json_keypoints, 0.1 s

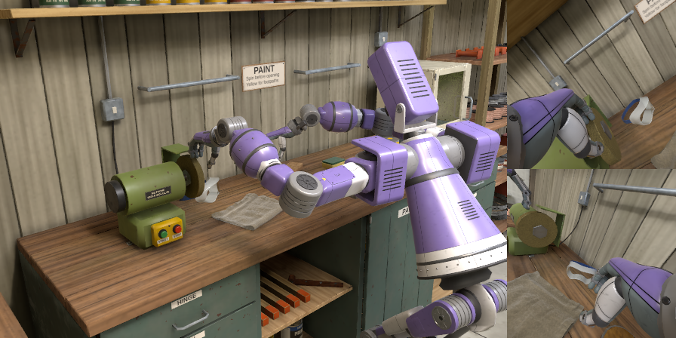R 546 293 1041, -5 32 -95, 69 69 20, 44, tips 15 17 124, 21 76 125, 4 76 125, -12 77 122. L 404 602 1126, 41 10 -91, -88 -23 -42, 43, tips 15 -18 124, 21 -76 125, 4 -76 125, -13 -77 122. Camera -1011 1090 1582, 86 -40 -31, -43 -90 -3
{"right": {"points": [551.4, 254.7, 1154.7, 523.5, 271.3, 1034.9, 567.6, 315.6, 1047.7], "thumb": [14.7, 17.4, 124.5], "index": [20.8, 76.4, 125.3], "middle": [3.7, 76.0, 125.4], "ring": [-12.5, 76.7, 121.5]}, "left": {"points": [355.4, 589.8, 1234.6, 376.5, 594.3, 1112.4, 432.1, 608.8, 1138.9], "thumb": [14.9, -17.7, 124.4], "index": [20.8, -76.0, 125.5], "middle": [4.0, -75.9, 125.5], "ring": [-12.6, -76.8, 121.6]}}

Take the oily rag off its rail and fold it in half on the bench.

{"right": {"points": [551.5, 254.4, 1154.3, 523.5, 270.9, 1034.4, 567.7, 315.4, 1047.2], "thumb": [14.8, 17.2, 124.5], "index": [20.7, 76.4, 125.3], "middle": [3.8, 76.0, 125.3]}, "left": {"points": [363.7, 592.4, 1220.2, 385.5, 597.9, 1098.2, 441.0, 612.1, 1125.2], "thumb": [15.1, -17.3, 124.4], "ring": [-12.6, -76.6, 121.5]}}
